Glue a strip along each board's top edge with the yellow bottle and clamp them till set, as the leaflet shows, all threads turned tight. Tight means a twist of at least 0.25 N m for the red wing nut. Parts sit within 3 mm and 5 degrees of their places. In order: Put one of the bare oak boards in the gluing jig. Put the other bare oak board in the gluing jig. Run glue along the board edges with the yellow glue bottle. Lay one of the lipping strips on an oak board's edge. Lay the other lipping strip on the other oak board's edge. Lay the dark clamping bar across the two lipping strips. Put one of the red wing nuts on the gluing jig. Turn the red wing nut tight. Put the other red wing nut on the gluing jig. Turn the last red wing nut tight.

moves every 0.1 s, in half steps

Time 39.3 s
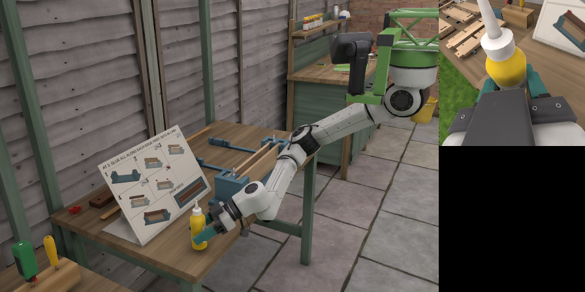C524 R472683501414544476474500597051e573639580

R502400500e474434529
R502392500e477432527
R502386502496502500500e481434526
R501388508488504499500e489442527
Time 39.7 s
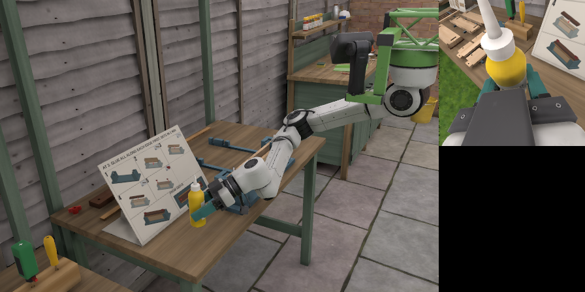C524 R473661501414544476474501597051e568625586

R504400519470510496500e506470533
R506420533451518492500
R507442541437522488500
R507456545431522488500e552562522
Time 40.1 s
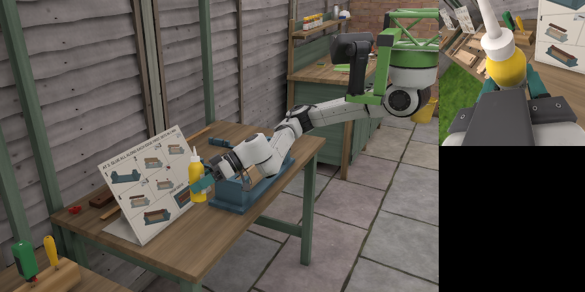C524 R474644507413541473486533593051e573626593

R507466545431522488500e552564516
R507468545431520486500e551562508
R507468545431520486500e550558504
R507466545429520483500
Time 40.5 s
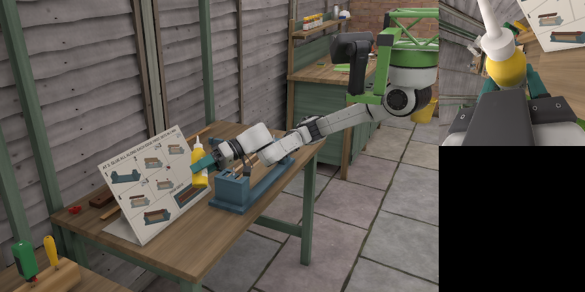C524 R475637517412535467505575566051e584638595

R507470545430518481500
R508472547432516482500
R508476549432514480500e539540497
R508482549430514479500e539534497
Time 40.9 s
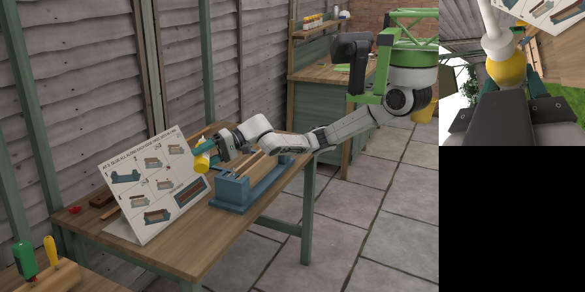C524 R477631527412528461523596519051e592648594

R508488553430514477500
R509494556432512478500
R511502558432510476500
R511508560432508476500
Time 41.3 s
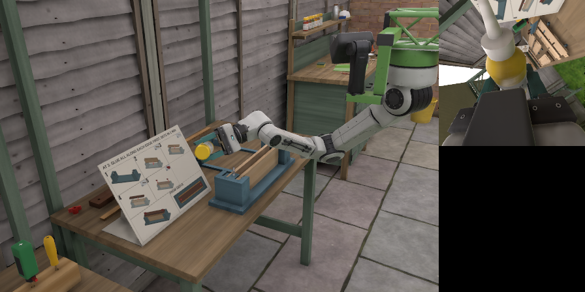C524 R479630539413522456538587468051e601656592

R511512562433508474500e538522501
R510514564433508472500e534516504
R510514564433506472500e532512506
R510514564433504472500
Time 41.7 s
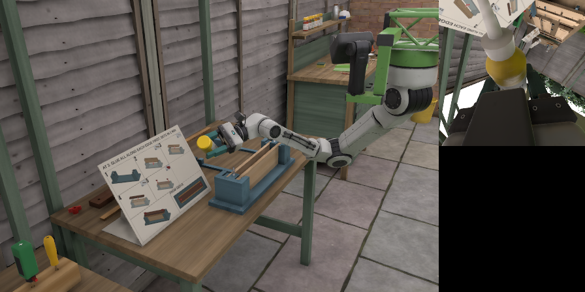C524 R481633552414515451549551430051e608660592

R510514564433502470500
R511514562435502470500
R510512554445502473500
R507510541458500481500e511498509
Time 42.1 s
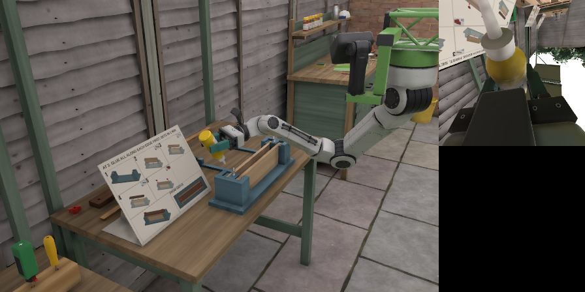C524 R483636564416509447554504416051e613661593

R503508525473500487500
hold
hold
hold
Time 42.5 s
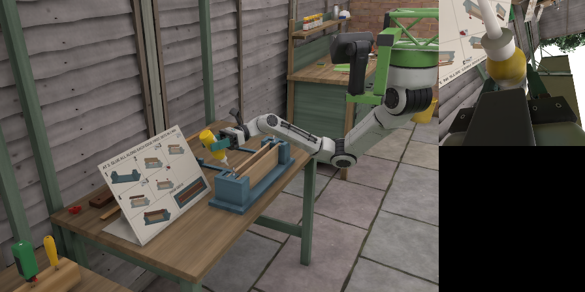C524 R484637568416508446553490416051e614661594

R500510500
R500522502500498502500
R500530502
R500530500
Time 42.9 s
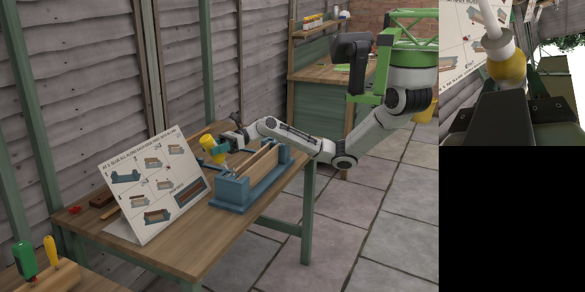C524 R483642568417507445554491417051e614662592

R500532500
R500528500
R500516500
hold
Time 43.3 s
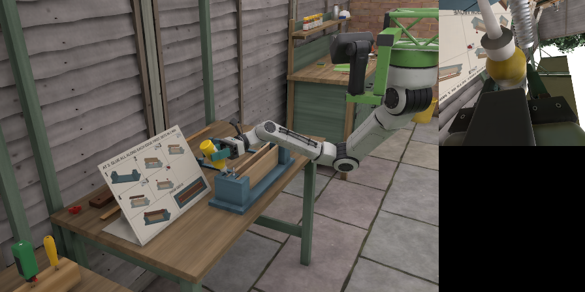C524 R483647568417507445554491417051e615664590

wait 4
R502498500
hold
hold
hold
R500500498
R500504498500502500500
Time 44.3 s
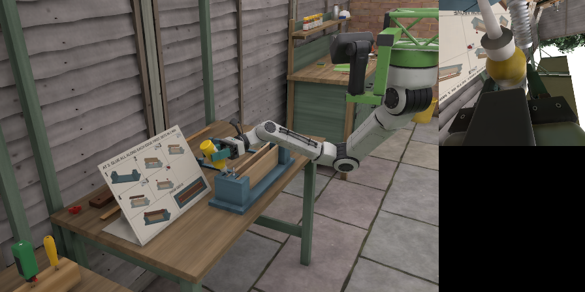C524 R483647568417507445554491417051e615664590

R498506498
R500504498
R500502500
R500502500
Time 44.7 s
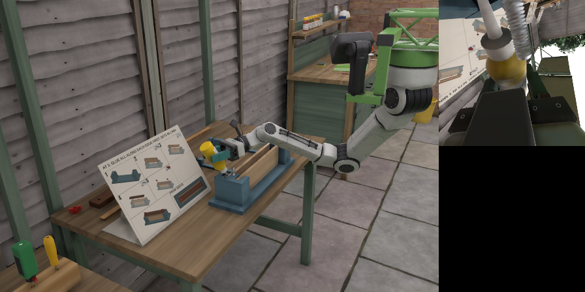C524 R483648567416507446554491416051e616665589

R500502500
R500502500
hold
R500498500
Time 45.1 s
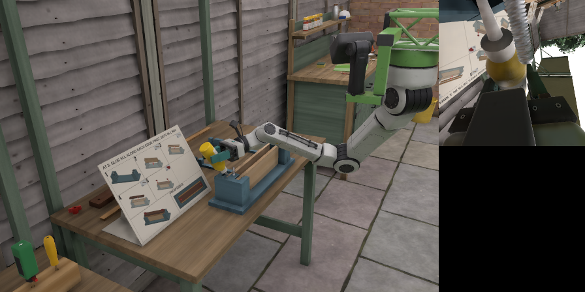C524 R483649568416507446554491416051e616664589

hold
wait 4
R502498500500500498500
R502500502
R508500515
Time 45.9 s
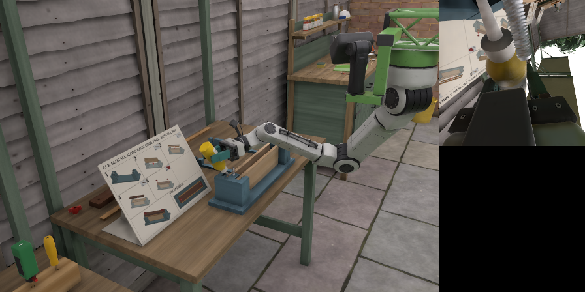C524 R483649568416508446553490416051e616664590

R517500528502500498500
R525500539
R527500544502500498500
R527500546
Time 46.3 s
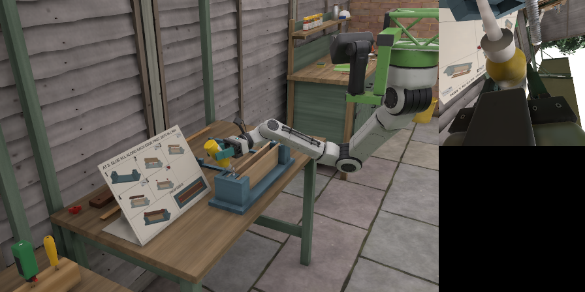C524 R488649575416509446553491416051e619665591

R527500546502500498500
R527500546502500496500e520492519
R527500544e520490521
R527500546502500498500
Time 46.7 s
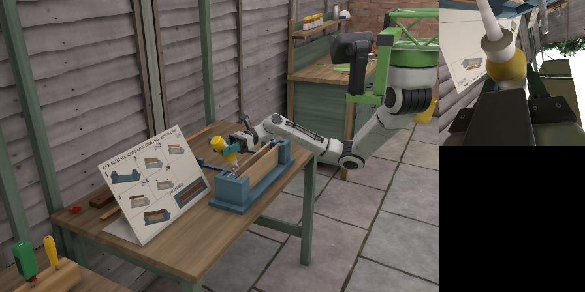C524 R493649584416511446553491416051e623663594

R527502544502500498500
R527500546
R527500546502500498500
R527500546502500496500
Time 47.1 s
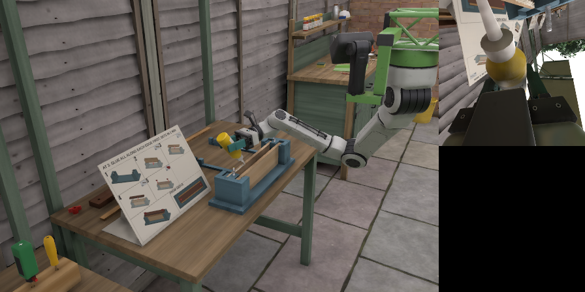C524 R499650594416513447553492415051e627663596

R527500546
R527502544502500498500
R527502544e516488518
R527500546502500498500
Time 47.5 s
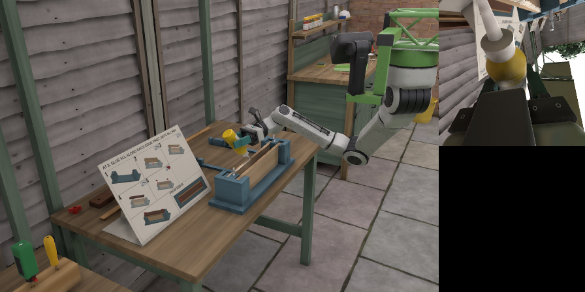C524 R505650604417515447552492415051e630661599

R527500546502500496500
R527500544
R527502544502498498500
R527502546502500498500
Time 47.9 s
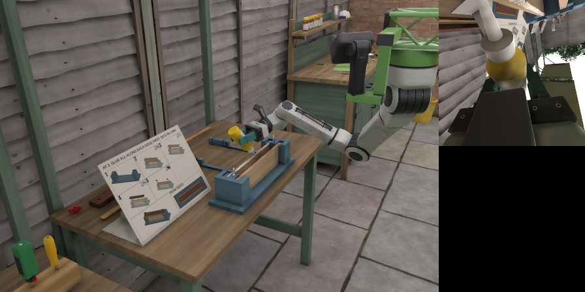C524 R511651613417517447553492415051e633658602

R527500546502500498500
R527500544502500498500
R527500546502500498500
R527500546502500498500e511482522
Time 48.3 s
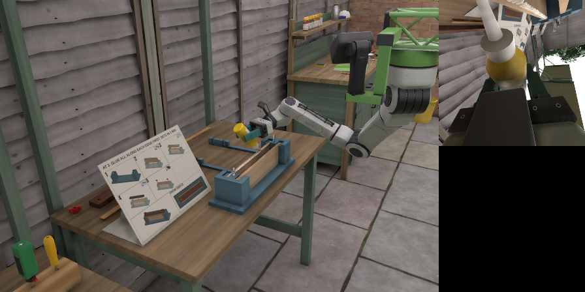C524 R516651621417519447552493415051e634656605

R527500546502500496500
R527500544
R527500544502500498500
R527502546502500498500
